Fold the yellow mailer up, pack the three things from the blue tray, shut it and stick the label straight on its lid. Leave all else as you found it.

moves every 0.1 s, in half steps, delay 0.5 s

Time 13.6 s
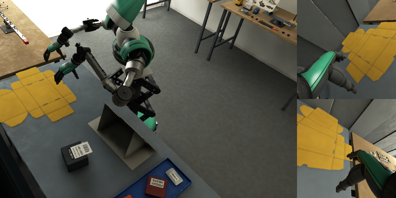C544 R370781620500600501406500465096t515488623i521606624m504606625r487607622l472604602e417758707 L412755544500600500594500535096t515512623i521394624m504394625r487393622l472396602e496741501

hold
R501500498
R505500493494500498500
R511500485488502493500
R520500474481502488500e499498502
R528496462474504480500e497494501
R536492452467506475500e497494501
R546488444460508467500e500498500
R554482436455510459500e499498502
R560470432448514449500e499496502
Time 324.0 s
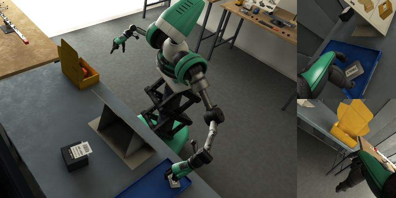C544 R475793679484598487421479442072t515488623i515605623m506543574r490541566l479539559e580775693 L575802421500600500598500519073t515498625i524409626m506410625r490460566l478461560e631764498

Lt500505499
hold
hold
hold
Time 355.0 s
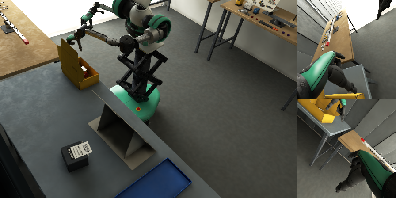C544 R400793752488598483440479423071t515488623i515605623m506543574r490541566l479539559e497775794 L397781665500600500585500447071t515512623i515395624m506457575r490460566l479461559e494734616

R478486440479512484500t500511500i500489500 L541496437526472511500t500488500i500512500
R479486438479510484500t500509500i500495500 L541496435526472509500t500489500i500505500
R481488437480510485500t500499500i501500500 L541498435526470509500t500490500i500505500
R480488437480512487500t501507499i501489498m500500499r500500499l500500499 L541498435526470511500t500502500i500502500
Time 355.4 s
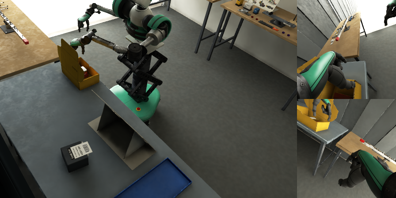C544 R396791739497595470432476430039t514508624i515583625m506543574r490541566l479539559e490777794 L405780652490598517593515468046t515497624i515416625m506457575r490460566l479461559e508738604

R481488439478512486500t500501500i500498500m500500501r500499500l500499500 L541498437526470511500t500493499i501513498m500500498r500500499l500500499
R480486441479510484500t500504500m500500501l500500501 L541496435526470511500t500499500i500502500m500499500r499500500l501500500
R481486439480510485500t501513497i501490497m500500499r500500499l500500499 L541496437526472511500t500496500l500500501
R479488438480512485500t500501500i500501500m500501500r500501500l500501500 L542498438526472511500t501491499i501505499m500499500l501500500
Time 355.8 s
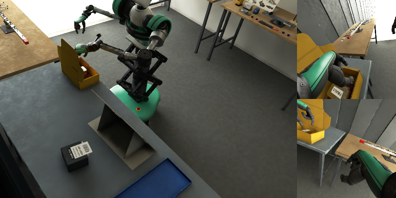C544 R392788726506590456425475439021t515521624i515571625m506543574r490541566l479539559e481780792 L412778639478592532596526492025t515482624i515427625m506457574r490460566l479461559e525742595

R479488438478512486500t501506499i501494499m500500499r500500499l500500499 L542498438526472511500t502479495i503520494m500500497r500500497l500500497e570506500
R481488439478510486500t499494502i499507502m500500501r500500501l500500501 L541498437526470509500t500498500i500501500m500501500r501500500l501500500e566504503
R481488439479510484500 L540498439526470509500t499507501i498490502l500500501
R481488439480512485500 L541498441526472511500m500500502r500500502
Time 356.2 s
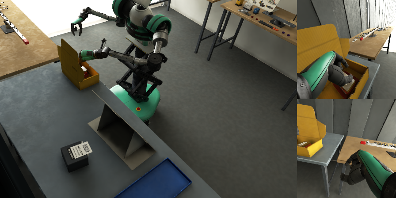C544 R388785713512582443418476449017t515524624i515568625m506543574r490540566l479539560e474784788 L420777626462583541593533518018t515478624i516434625m506456574r490460566l479461559e542746592

R481490439480512485500t500498500 L541500441524472510500
R481488437479512484500 L541498441526470511500
R481488439479510484500 L539498441526470511500
R481488439480510487500 L539498441526472511500
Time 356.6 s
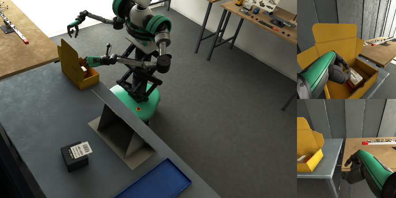C544 R384782700515571431412479458012t515528624i516566625m506543574r490540566l478539559e467787782 L427776613447571546584534543003t516467623i517441624m506457573r490460565l479461559e557748592

R481490439480512485500 L538498442526472511500
R481488437479512484500 L538498442526470511500
R481488437479512484500 L535498443526470511500
R481490437480512485500 L535496443526470511500
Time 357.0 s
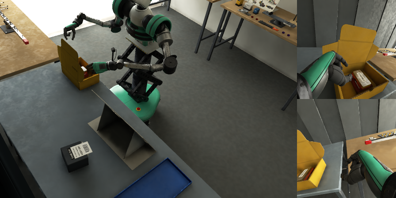C544 R380779686517558420407484468016t515525624i515569625m506543574r490540566l478539560e462791774 L435776601432558545569530565016t515475624i515432625m506456574r490460566l479461560e569751595

R482490436480510485500 L536498442526470511500
R481490433481510488500 L534498443524470510500
R481492428485508489500e482500451 L516498439524472510500e495540526
R483496425491506492500e474494458 L490498437524474510500e467544516
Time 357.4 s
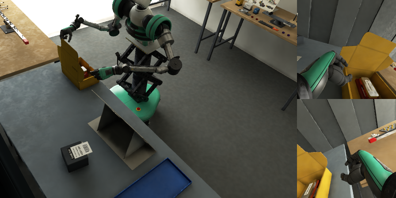C544 R376776673517544412403491477017t515524624i515569625m506543574r490540566l478539560e459794764 L443774588419544539552521583017t515476624i515431625m506456574r490460566l479461560e578757601

R481500424495504496500e469492460 L448498445515482506500e429544502
R484502427e465488470 L419502460506490502500e406536490
R489502454e475490487 L434500480e428520490
Re490496498 L469498495
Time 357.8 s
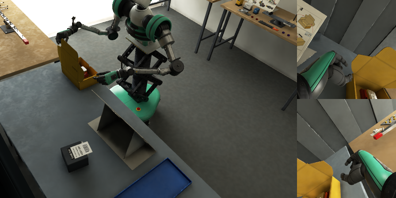C544 R372774659514530406401498485017t515524624i515569625m506543574r490540566l478539560e457796751 L450773575409532528532508594017t515476624i515431625m506456574r490460566l479461560e582765608

hold
L503496503500500500500
hold
hold
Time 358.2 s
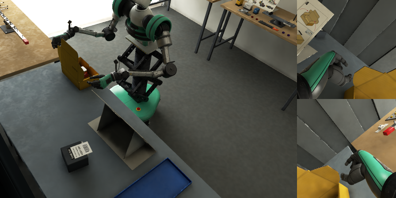C544 R369774644513526404401500486017t515524624i515569625m506543574r490540566l478539560e451794743 L438773565406525521522500598017t515476624i515431625m506456574r490460566l479461560e571773608

hold
hold
L499498502
hold
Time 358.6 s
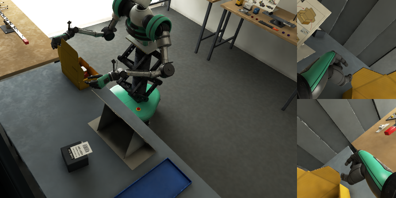C544 R369774644513526404401500487017t515524624i515569625m506543574r490540566l478539560e449793743 L437773565406526521521500598017t515476624i515431625m506456574r490460566l479461560e567774608

R499498502
hold
R500498500498500499500 L499498502
hold
R507500490 L492498508
R516498472e503500488 L479500519
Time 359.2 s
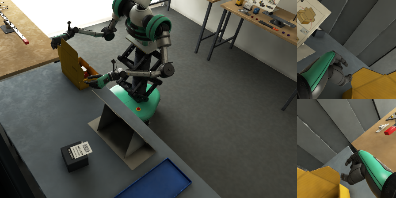C544 R369774643513527404401500487017t515524624i515569625m506543574r490540566l478539560e449793743 L437773565406526521521500598017t515476624i515431625m506456574r490460566l479461560e567774608

R525496457e497498488 L468500528
R528498451e497498486 L465500531
R521498461 L472500525
R511498481 L485500513
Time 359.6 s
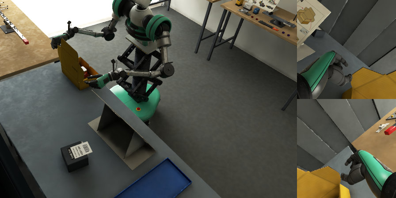C544 R369774643513526404401500487017t515524624i515569625m506543574r490540566l478539560e449794743 L437773565406526521521500598017t515476624i515431625m506456574r490460566l479461560e567774608

hold
L502500501
hold
hold
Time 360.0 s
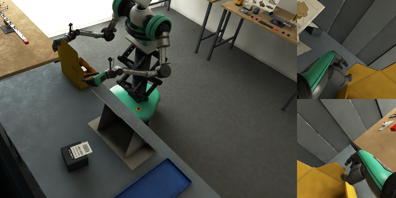C544 R374773635513526404401500487017t515524624i515569625m506543574r490540566l478539560e449793740 L430773570406526521521500598017t515476624i515431625m506456574r490460566l479461560e562777610

hold
hold
L500500500
hold
L500500500
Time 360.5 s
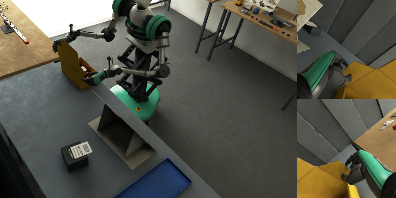C544 R374773634513526404401500487017t515524624i515569625m506543574r490540566l478539560e450793739 L429773571406526521521500598017t515476624i515431625m506456574r490460566l479461560e560779611

hold
Rt500503500i500497500 Lt500498500i500502500
Rt500505500i500495500 Lt500496500i500504500
Rt500505500i500495500 Li500504500
Rt500504500i500495500 Lt500497500i500505500
Rt500504500i500495500 Lt500497500i500505500
Rt500504500i500495500 Li500505500
Rt500504500i501494500 Lt500497500i501505500
Rt500504500i501494500 Lt500497500i501505500
Rt500504500i501494500 Lt500497500i501505500
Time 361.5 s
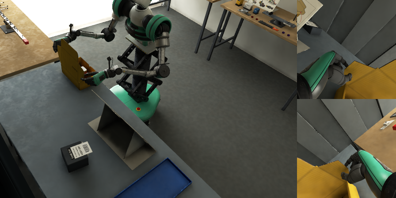C544 R374773634513526404401500487009t515529624i515564626m506543574r490540566l478539560e450793739 L429773571406526521521500598011t515472624i515435625m506456574r490460566l479461560e560779611

Rt500504500i501494500 Lt500497500i500505500
Rt500504500 Lt500497501i500505500
Rt500501500i500497499 Lt499497501i500505500
Rt501508497i501490496m500500499r500500499l501500499 Lt499496500i500501499
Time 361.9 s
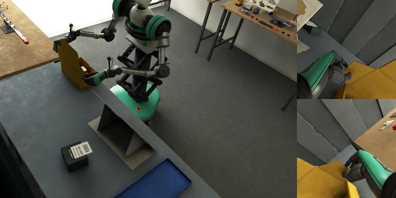C544 R374773634513526404401500487003t515533624i516559626m506543574r490540566l478539560e450793739 L429773571406526521521500598006t515469624i516440626m506456574r490460566l479461560e560779611

Rt502516494i503483493m500500497r500500497l501500497 Lt500495498i501508497
Rt503522491i504479490 Lt502486495i503514495m500500497r500499498l500500498
Rm500500497r500500497l501500497 Lt503478491i504520491r500500497l501500497
Ri501480490m500500497r500500497l500500498 Lt503475490m500500497r500500497
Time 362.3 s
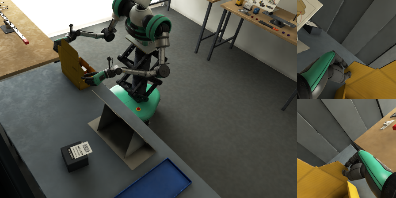C544 R374773634513526404401500487000t515537625i517554626m506543574r490540566l478539560e450793739 L429773571406526521521500598000t515466624i516445626m506456574r490460566l479461560e560779611

Rm500500497l500500498e478492525 L501498498498498499500t503472490i503518492m500500497r500500497l501499497
R500498500m500500497r500500497l500500498e457482549 Lm500500497r500500497
R500498500i504480491m500500497l500501498e447474557 Lt503476491m500500497r500500497l500500498
Rm500500497r500500497l500501498e448468554 Li504519491m500500497r500500497l500500498
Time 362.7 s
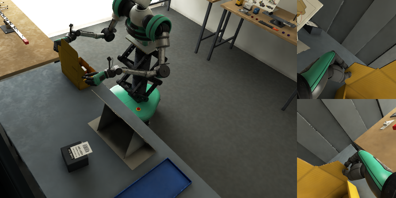C544 R374774634513526404401500487000t515539624i520551625m506543572r490540564l479539557e450793739 L430773571406526521522500598000t515467625i517450625m506456574r490460566l479461559e560779611

Re450464550
Rt505519492m500500497r499501498l500501498e452462545 L502498501t504475490m500500497r500499497l500499498
R502500501e455460539
R502498501498498499500e456458535 Lm500500497l500499498
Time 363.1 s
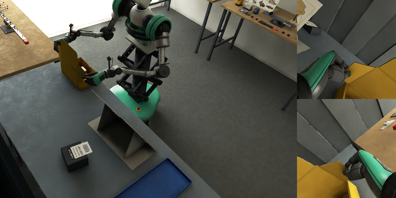C544 R374773633513526404401500487000t514539624i517551625m506544568r491540561l479539555e445792743 L429773571406526521521500598000t515465625i517451625m506456569r490460562l479460555e560779611

R502498501m500501499r500501499l500501499e461458529
R517502507500504500500e493488521 L508502517500494500500m500499498r500499499l500499499
R537504516501514503500e536528511 L519504537500488500500
R553506519500520500500m500501500r500502499 L523506553500482500500
